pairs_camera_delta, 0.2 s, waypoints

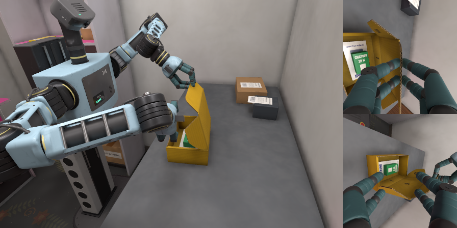R -4 24 625, 15 12 98, 2 -99 12, 58, tips 19 -37 131, 19 37 131, -19 37 131, -19 -37 131. L 80 -119 795, 76 62 18, 61 -60 -51, 0, tips 19 7 130, 19 -5 129, -19 -5 129, -19 7 130. Base. Camera 1342, -7 -86 -50

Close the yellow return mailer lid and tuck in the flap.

R: position x=+4 y=+2 z=+0 rotation rx=+0.1 ry=-0.1 rz=+0.2 grip=-1 thumb thumb_x=+0 thumb_y=+0 thumb_z=+0 index index_x=+0 index_y=+0 index_z=+0 middle middle_x=+0 middle_y=+1 middle_z=+0 ring ring_x=+0 ring_y=-1 ring_z=+0 | L: position x=+0 y=+21 z=+12 rotation rx=+0.1 ry=+0.4 rz=-0.6 thumb thumb_x=+0 thumb_y=-28 thumb_z=-20 index index_x=+0 index_y=+39 index_z=-36 middle middle_x=+0 middle_y=+38 middle_z=-35 ring ring_x=+0 ring_y=-40 ring_z=-34 | base forward=+0 left=+0 turn_left=+0.0
